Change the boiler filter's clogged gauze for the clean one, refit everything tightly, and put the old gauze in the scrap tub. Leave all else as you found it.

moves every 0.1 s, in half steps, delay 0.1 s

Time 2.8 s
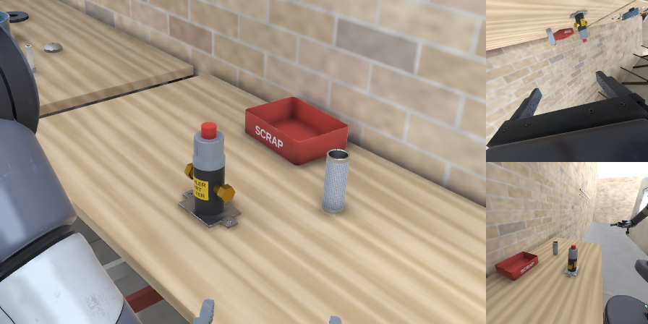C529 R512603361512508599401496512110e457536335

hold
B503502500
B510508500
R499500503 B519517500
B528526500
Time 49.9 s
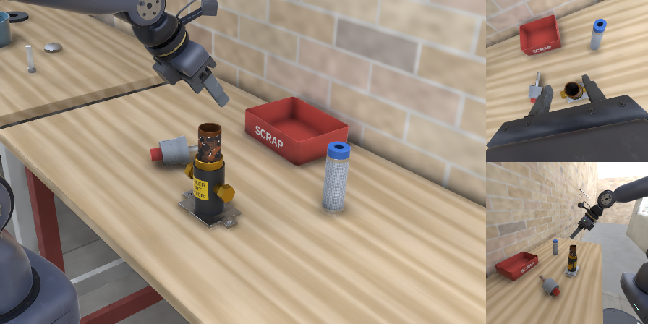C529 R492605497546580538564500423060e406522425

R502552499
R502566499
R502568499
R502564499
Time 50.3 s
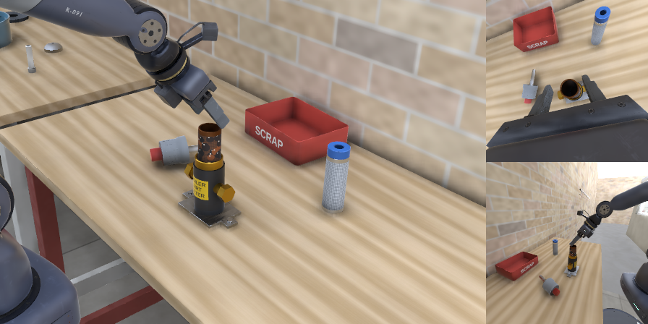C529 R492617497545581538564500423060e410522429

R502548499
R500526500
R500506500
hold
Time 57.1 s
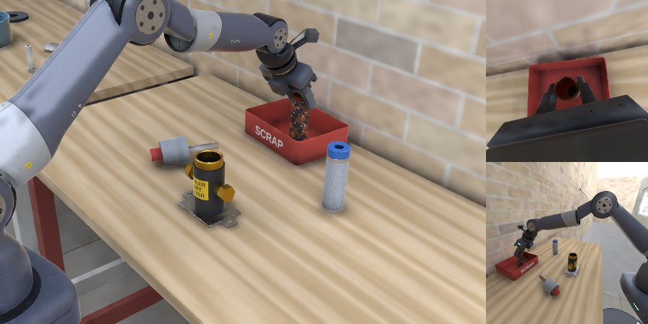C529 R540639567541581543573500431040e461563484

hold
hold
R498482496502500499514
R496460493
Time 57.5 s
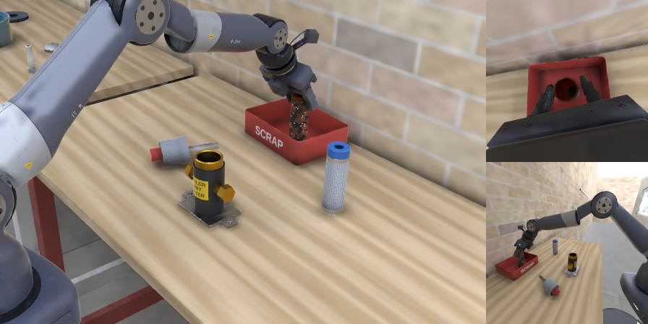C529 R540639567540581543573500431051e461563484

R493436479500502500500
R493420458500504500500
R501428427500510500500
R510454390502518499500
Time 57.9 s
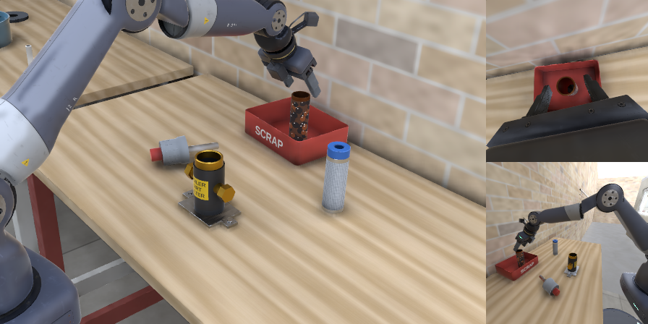C529 R539627563542580542572500430065e458555479

R518474365502522499500
R521484359500524500500
R521488359500524500500
R519488360501524497500
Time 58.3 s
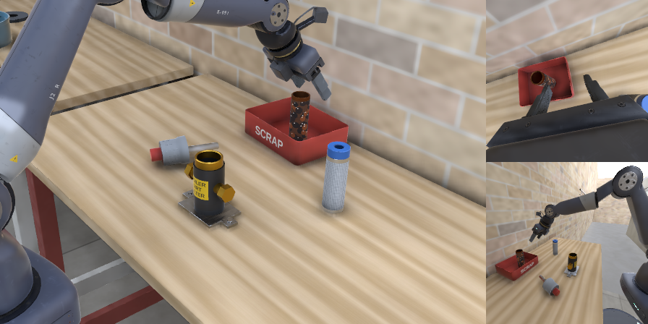C529 R542619536548580537560500420065e453542464

R518496365501522497500
R516510379500518500500
R513524402500512500500
R509530429
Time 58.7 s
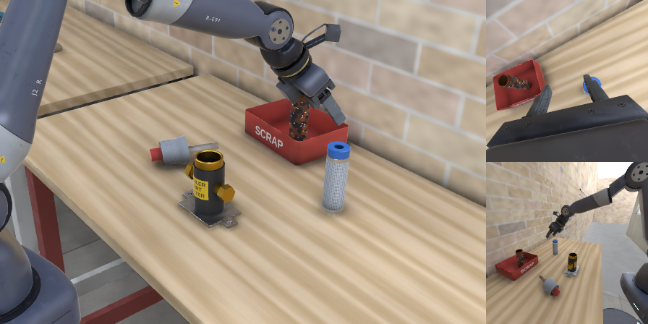C529 R546619508554579529547500412065e449534452

R506526456
hold
R500502496
hold
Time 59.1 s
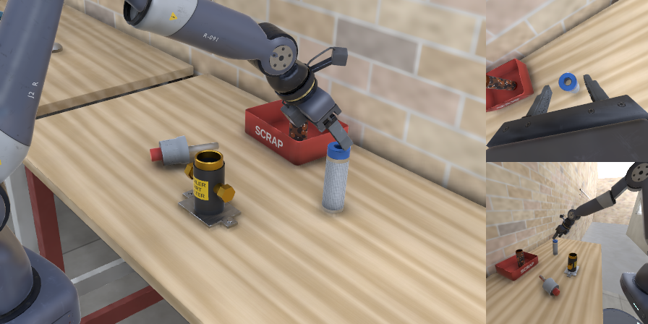C529 R547624497555579528545501411065e450534448

hold
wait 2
R498500501
hold
hold
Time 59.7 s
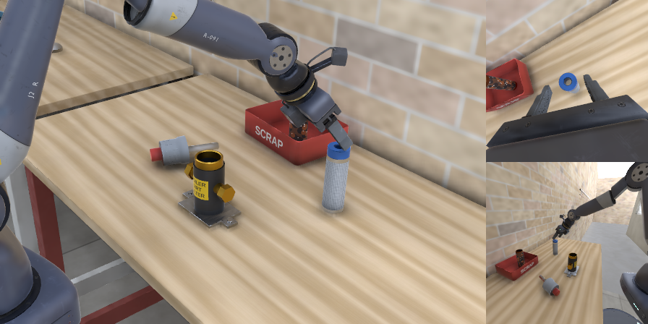C529 R547624498555579528545500411065e450534448

R500498500
hold
R500500500
R504512500
R509522504500500500490
R512530505
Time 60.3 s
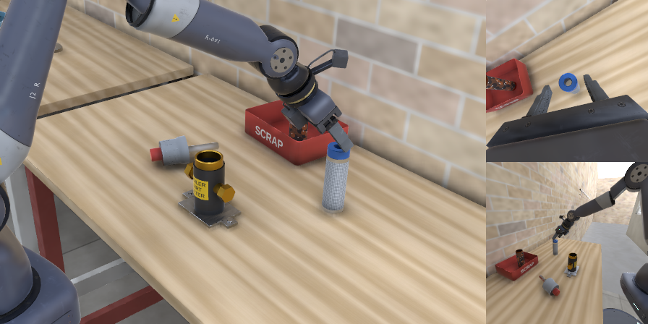C529 R548626498555579528545500411065e450534449

R512530505
R512530505
R512526505
R505516502
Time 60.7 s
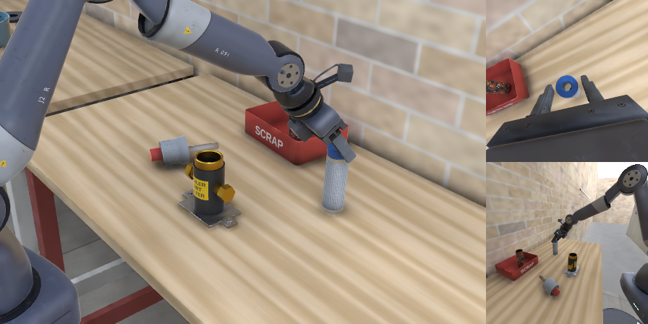C529 R551633499555579528545500411055e455538451

hold
hold
R497500499500500500478
hold
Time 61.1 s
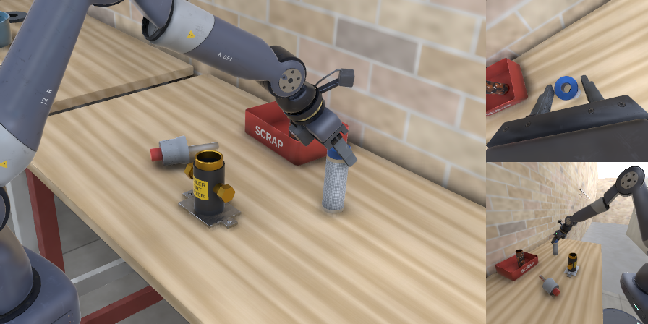C529 R552634500555579528545500411055e457539452

hold
hold
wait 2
R497474499500500500490
R492448498
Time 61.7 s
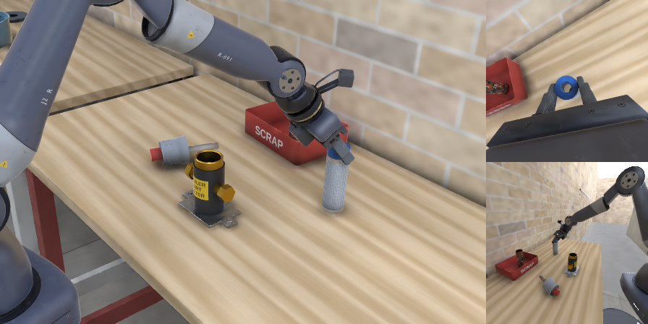C529 R551634500555579528545500411041e457539452

R483422498500498500500
R472412499500496500500
R453410498500494500500
R435418494500492500500
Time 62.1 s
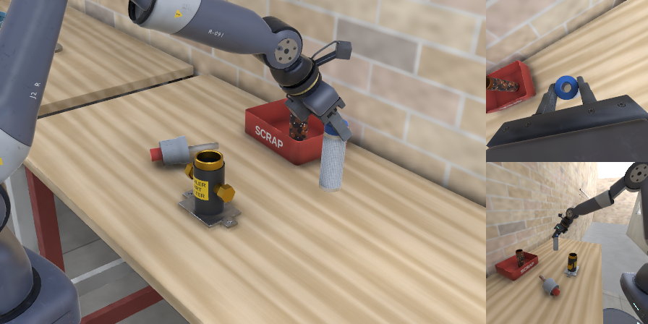C529 R548620500554579529547500412041e449533449

R415430494500492500500
R401446495500492500500
R394454494500490500500
R394460494500488500500
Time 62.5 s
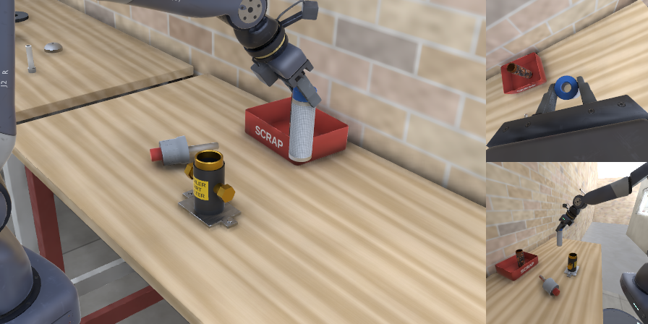C529 R531605499553579532551500414041e432526441

R396472493500488500500
R397486495501488502500
R404502495499488503500
R411512496498488501500
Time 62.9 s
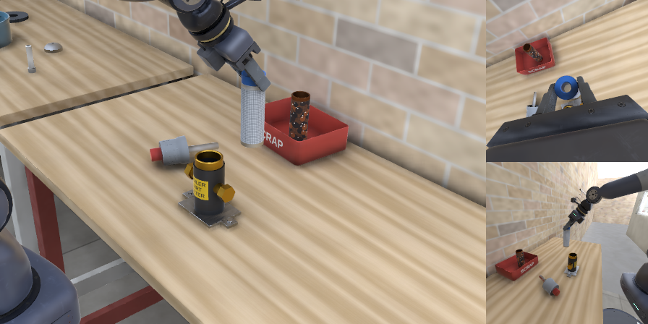C529 R509598498550578536559500419041e414522431

R429516495500492500500
R448518496501496502500
R474512498
R493504499500498500500
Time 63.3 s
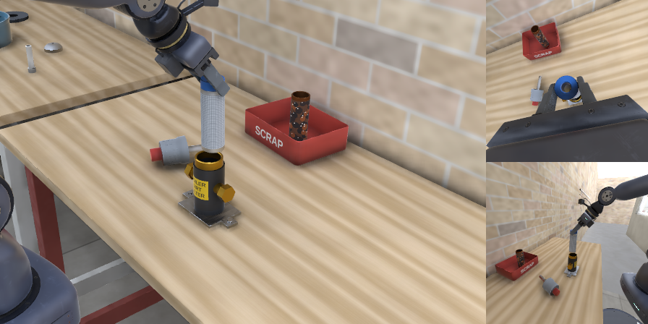C529 R493601497548579539563500423041e404522424

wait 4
R502500499
hold
hold
R502512499
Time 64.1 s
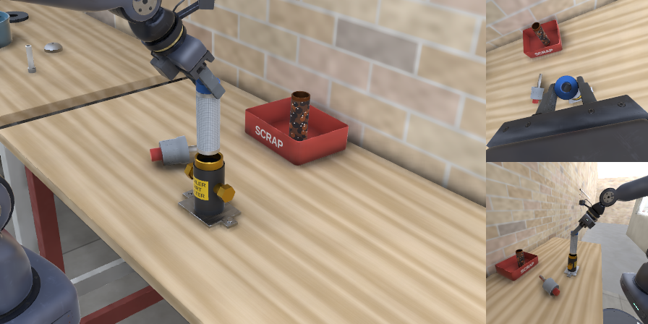C529 R492602497547579540564500423041e404522424

R503522501503500501500
R501526502
R500524500
R500536500
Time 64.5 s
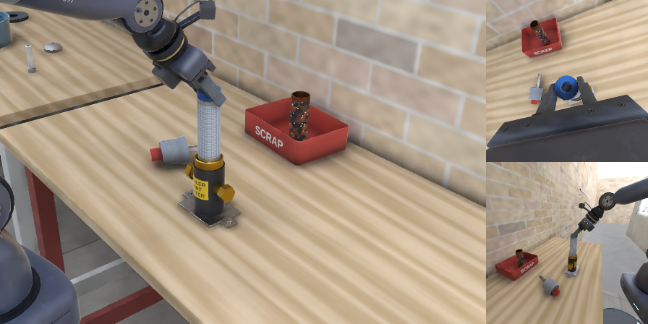C529 R492606497547578540564501423041e406522425

R500554500
R500570500
R500574500
R502570499
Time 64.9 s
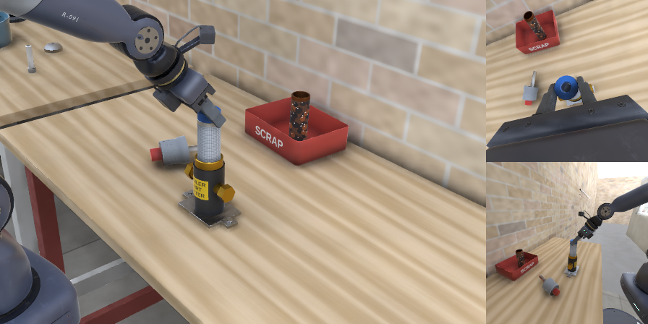C529 R492617497547578541564501423041e410522429

R502560499
R500546500
R500532500498502501500
R500526500
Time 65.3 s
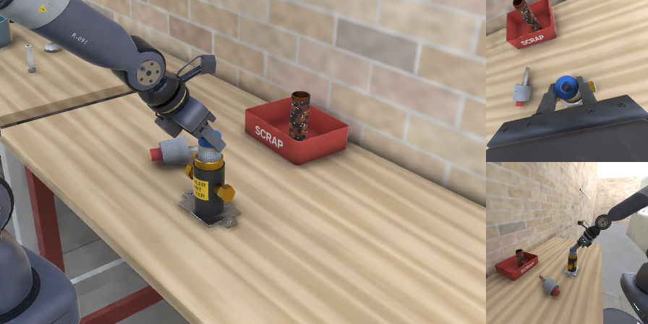C529 R492628497547578541564501423041e417522435

R500522500500500500500
R500514500
hold
hold
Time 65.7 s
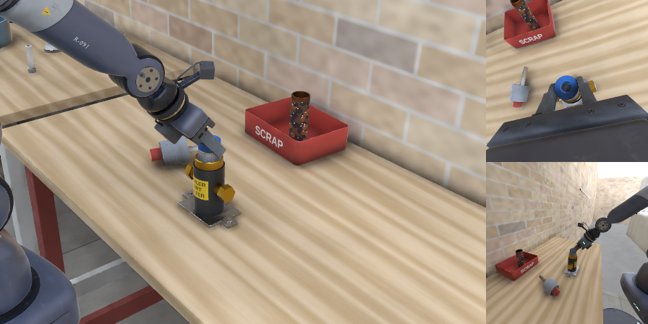C529 R492630497548578541564501423041e419523436

R500508500
R500502500499500503511
R500500500
hold
hold
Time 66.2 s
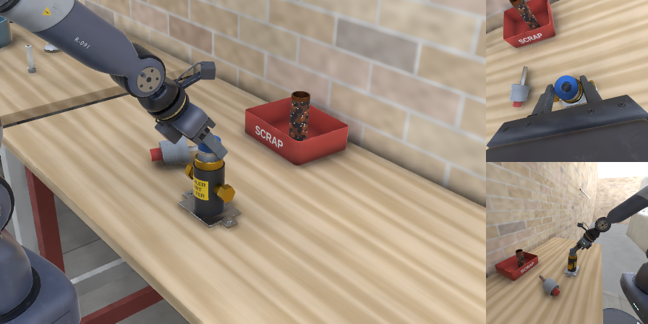C529 R492630497547578540564501423052e419523436

R499496498498498501528
R495480496495494498500
R488460495491486496500
R477446499479468491500
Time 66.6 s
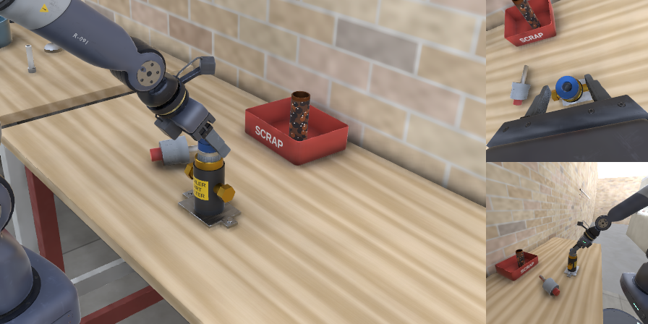C529 R492627497547579540566499425074e417522435

R468446508467452486500
R463458525457438480500
R460476540449428478500
R461490549445422475500
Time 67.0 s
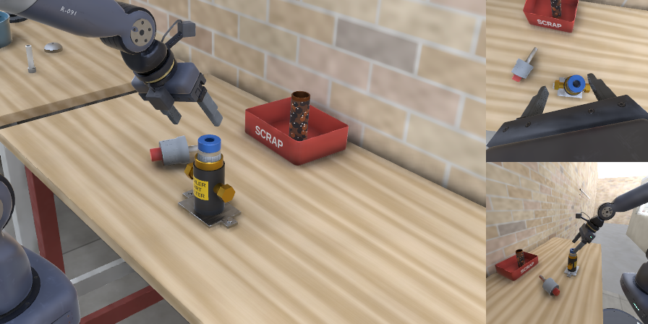C529 R485617500541584535588473460080e410522429

R463502550447422474500
R462508552447422474500
R463510554446422472500
R466516555446424468500
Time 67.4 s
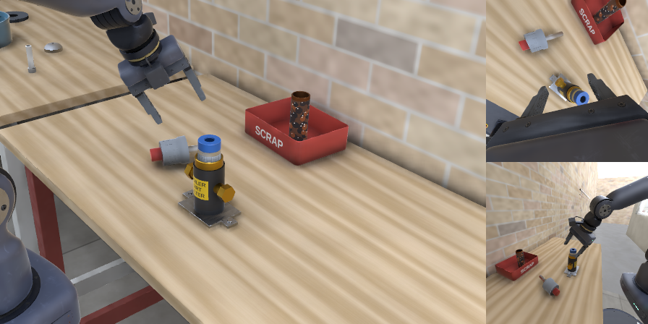C529 R476617511541588523584454529080e413522434

R466520555448426467500
R466522555449428464500
R467524557449426462500
R470530557452426462500
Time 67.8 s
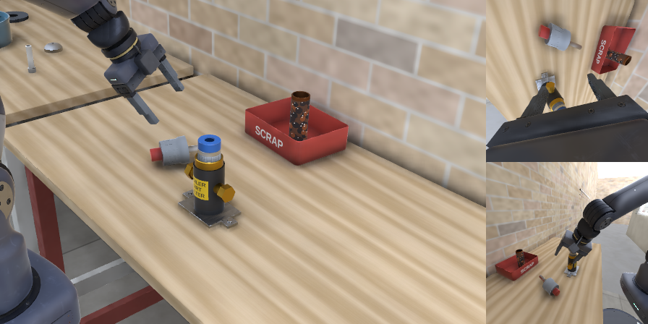C529 R469622524554583514539461584080e416524447

R472534557455430463500
R479544550461440466500
R486554542468448470500
R498558526478466480500
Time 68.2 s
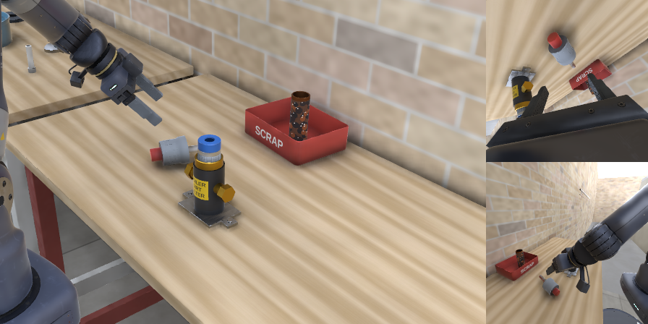C529 R464630536566573518485489598080e415528462

R506556515489480488500
R510550506494490494500
R510542501498494496500
R506524499
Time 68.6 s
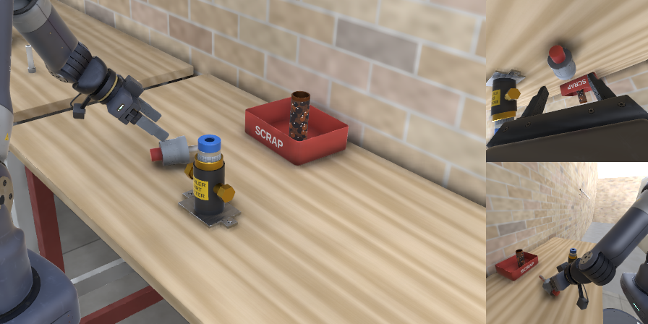C529 R464642539570569521471500596080e415534474

hold
hold
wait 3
R503498496
hold
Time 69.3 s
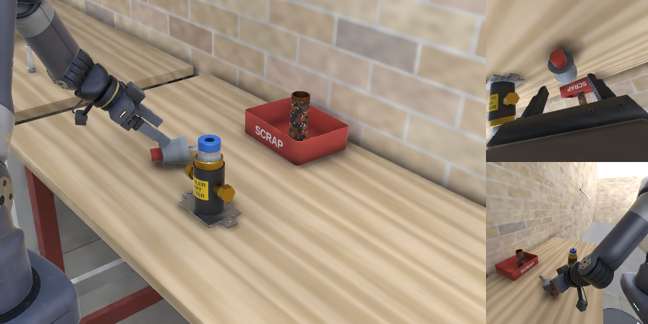C529 R465644539570568522470500595080e416536476

hold
hold
R505516497
R511534499498502501490
R513542500
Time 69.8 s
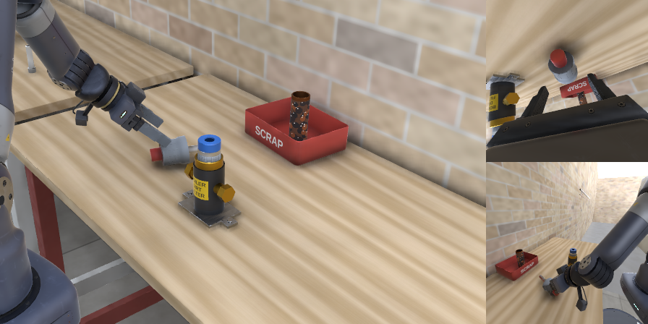C529 R465645539570568522470500595080e416536477

R513542502
R511540503
R510534501
R506520499
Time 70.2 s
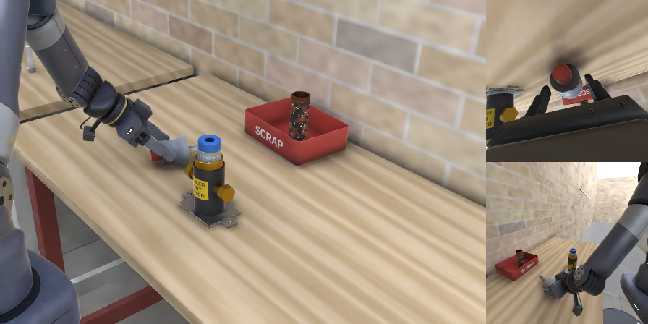C529 R468655540570569521471501596070e419541484

hold
hold
R499498498501500502460
R499498498501500502460
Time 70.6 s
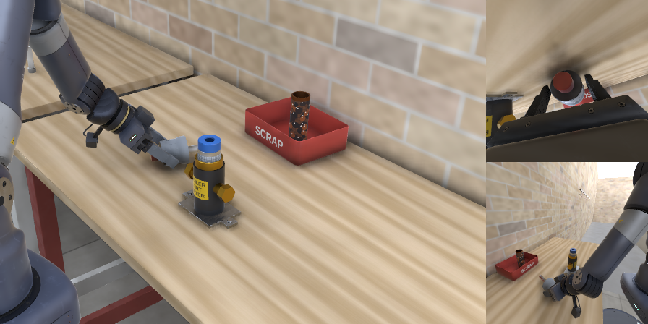C529 R469658540570569521471500596070e420543486

R502498499500500500460
R502500499500500500460
R501500497500500500490
R501500497500500500490
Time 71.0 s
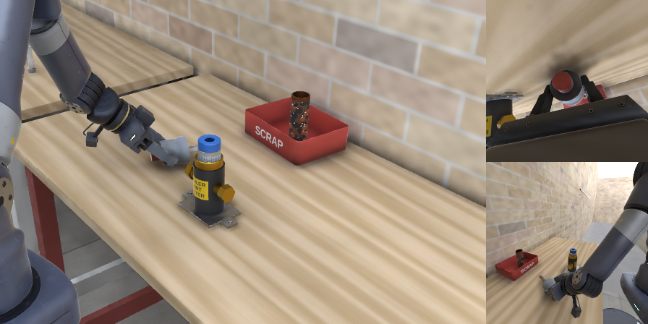C529 R469658540569569521471500596056e420543486

R501500497500500500490
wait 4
R501476497501502502500
R499450498502504504500
R499422498505504504500
R500408496507506505500
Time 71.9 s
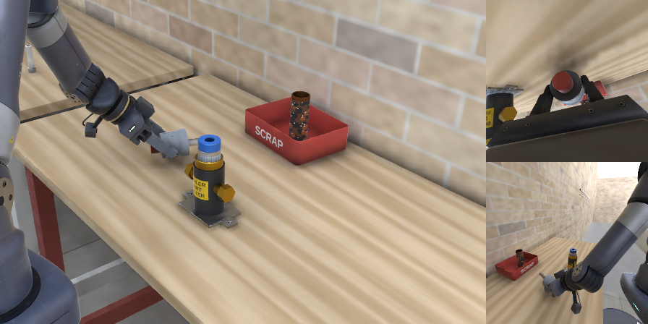C529 R469651540568570520472499596056e419540482

R502402492510510510500
R506402485513516516500
R511398474520524523500
R516400462526532531500
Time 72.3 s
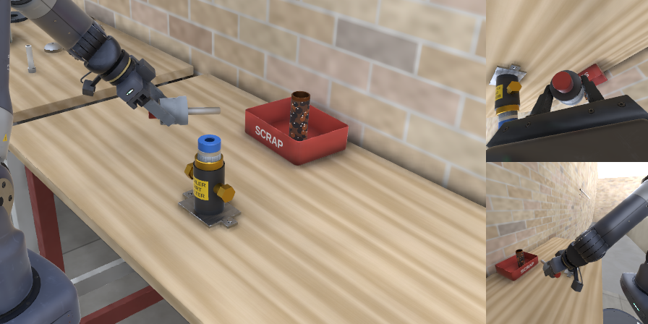C529 R469630538563575520483488598056e417531466

R522406449533540539500
R527408442537546546500
R528412439540550549500
R527424442540550549500
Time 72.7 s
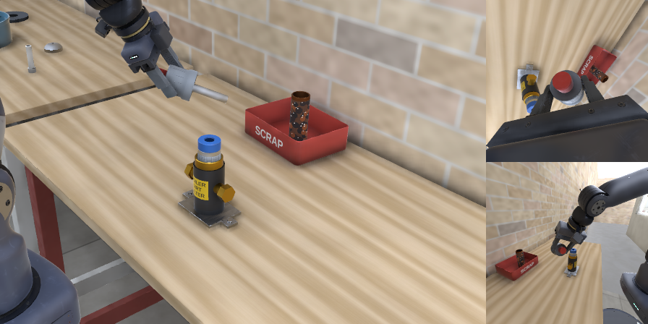C529 R475610527544586524521464591056e416524445

R527434444541550550500
R526444447541550550500
R523458451540550549500
R524468453541550550500
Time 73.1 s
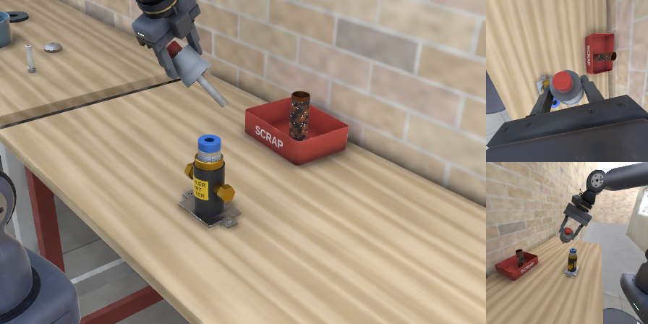C529 R480597515523589539566457561056e412522432

R525478454539550551500
R527486458538548550500
R527494458539548547500
R527500458536546544500
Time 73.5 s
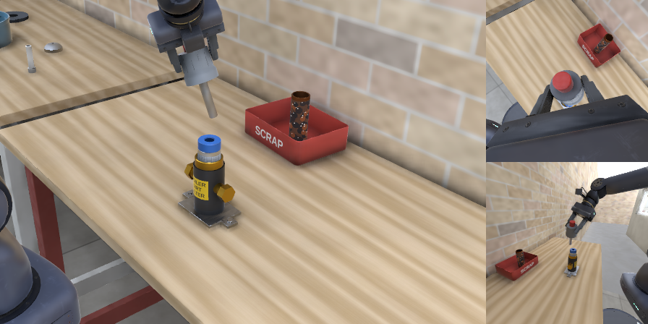C529 R485593506509582556593472525056e410522429

R525508462529538537500
R519514469523528529500
R511510483513516516500
R503504494
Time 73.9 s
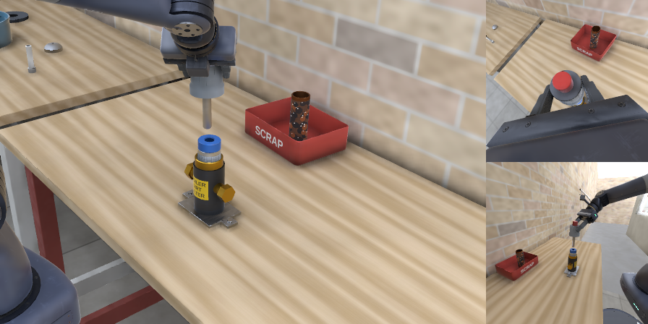C529 R490595497507569572600499491056e412522429

hold
hold
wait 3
R498500501
hold
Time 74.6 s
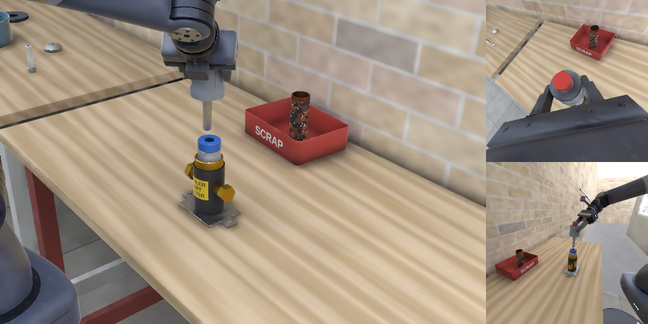C529 R490595497507568573600500490056e412522429

hold
hold
R505510493503500501500
R507522487504500500500
R506524490
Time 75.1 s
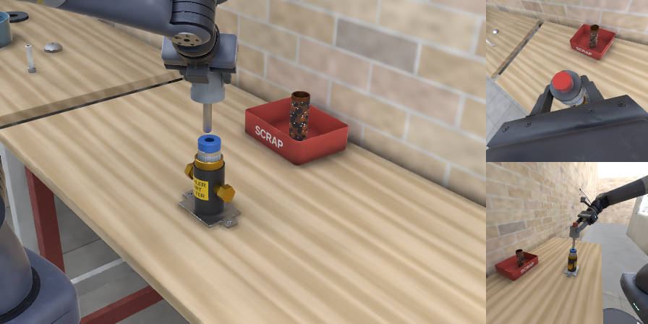C529 R491597497507568573600500491056e413522429

R503520496
R498520501
R496522502
R496526505
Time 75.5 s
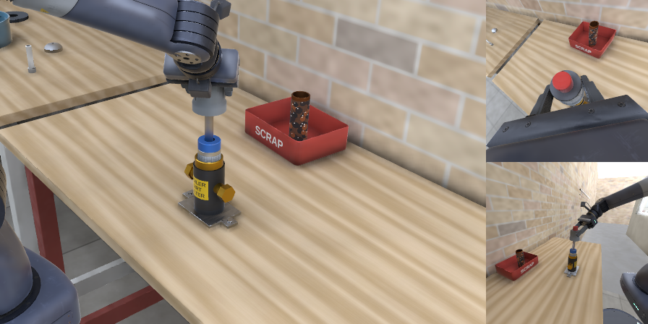C529 R491602496507567574600500491056e416522430

R495534507
R497548504
R500560500
R502566499
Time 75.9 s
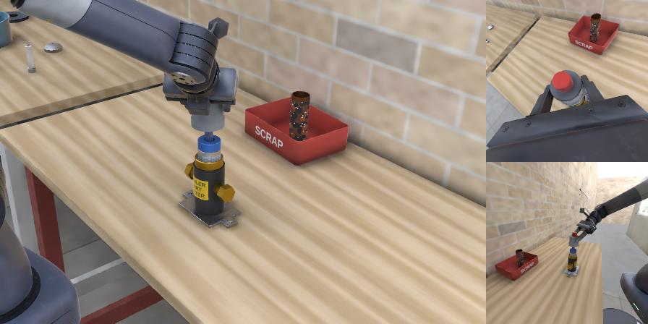C529 R490611497507567574600500491056e419522431

R500564500
R499550498
R499532498
R501522497
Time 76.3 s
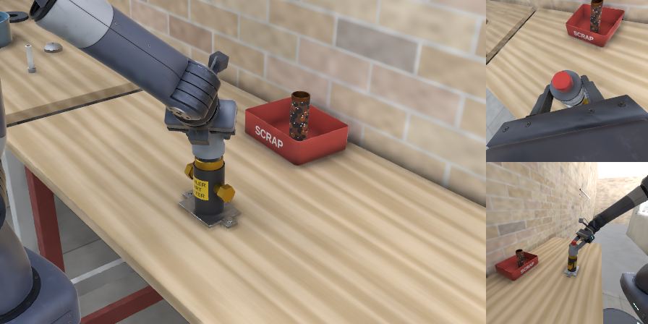C529 R490624497507567574600500491056e429524435

R499518498
R499510498
hold
hold
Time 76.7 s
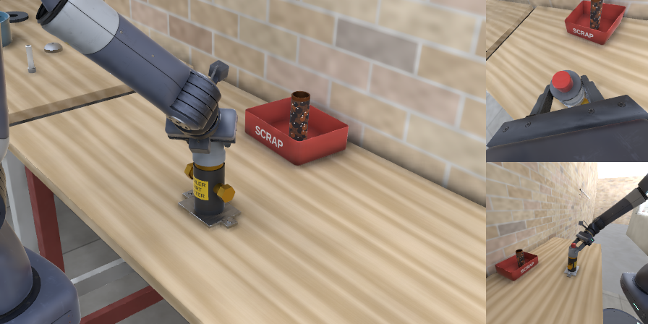C529 R490627497507567574600500491056e432525436

R499498498500500500500
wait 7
R499500498500500500510
R499500498500500500509
hold
R500498500
R500498500497496499505
